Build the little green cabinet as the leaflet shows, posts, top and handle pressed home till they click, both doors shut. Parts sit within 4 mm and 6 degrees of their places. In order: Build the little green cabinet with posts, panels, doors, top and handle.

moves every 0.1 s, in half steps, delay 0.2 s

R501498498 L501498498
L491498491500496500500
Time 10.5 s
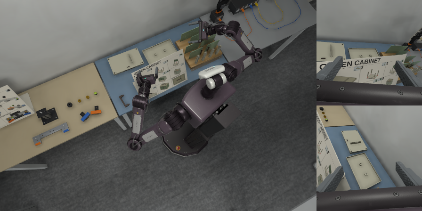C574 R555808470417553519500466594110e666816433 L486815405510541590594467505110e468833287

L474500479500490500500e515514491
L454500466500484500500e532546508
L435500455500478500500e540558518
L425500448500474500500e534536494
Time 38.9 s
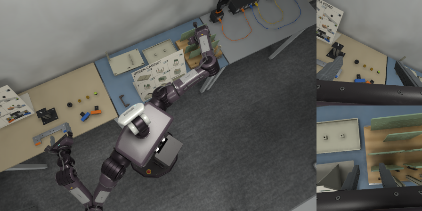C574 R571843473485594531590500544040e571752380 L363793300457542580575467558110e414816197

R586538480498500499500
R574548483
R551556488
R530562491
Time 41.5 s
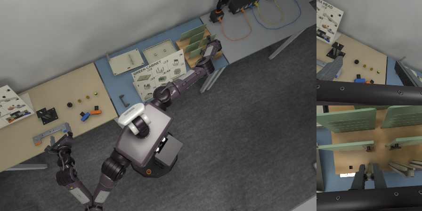C574 R596871468486595528590500545015e569769387 L363793300456542580575467558110e414816197

hold
R500472497
R500444497
R501416496
R498398496e505448481
R494388498
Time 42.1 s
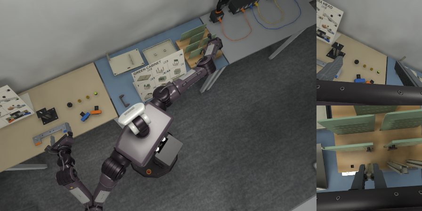C574 R597858468486595528590500544015e570762385 L363793300456542580575467558110e414816197

R487392500
R467404502
R442422504
R415452505
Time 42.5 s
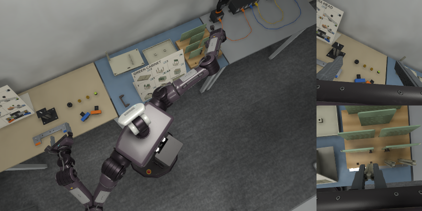C574 R591836468486595528590500544015e570749380 L363793300456542580575467558110e414816197

R398480507
R392496504e503498490
R392504499500502500500
R390508495
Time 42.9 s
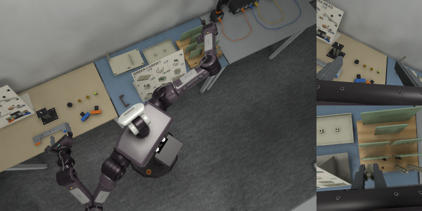C574 R569832470486595528590500544015e569744377 L363793300456542580575467558110e414816197

R391508490
R393512485
R393514482
R393516479e499518517
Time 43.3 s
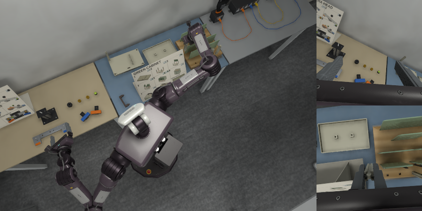C574 R545835468487595528590500544015e569745377 L363793300456542580575467558110e414816197

R395520476500502503500
R395522473
R398522470500502500500
R399522468
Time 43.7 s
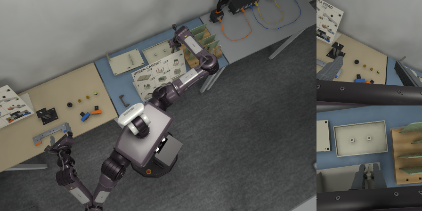C574 R525839463486595529590501543015e569749381 L363793300456542580575467558110e414816197

R397524467
R396524469
R399522468
R399522468
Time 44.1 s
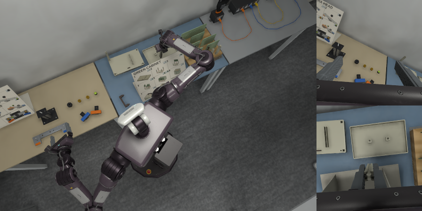C574 R499845456487595529591500542015e564754390 L363793300456542580575467558110e414816197

R398524470500502500500
R396524469
R397524467
R399524468
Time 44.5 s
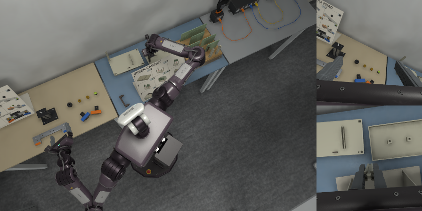C574 R479850451487595529591500541015e553765402 L363793300456542580575467558110e414816197

R399524468
R398522470500502500500
R399522468
R399522468e401552522
